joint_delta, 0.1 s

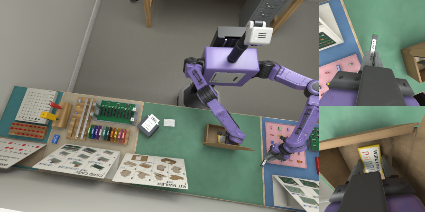R joints 122 -10 40 73 -16 -68 -15, 522 44 19, 0 0 -100, 100 -10 0, 54. L joints 125 49 50 87 -48 -62 9, 637 269 127, 39 -24 -89, -56 -83 -2, 14. Torso joints 640. Base. Camera 660 -410 1243, -29 -3 -96, -6 100 -2

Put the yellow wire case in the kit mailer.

R505502501505501500501515 L557604501650504446433496 B500500500
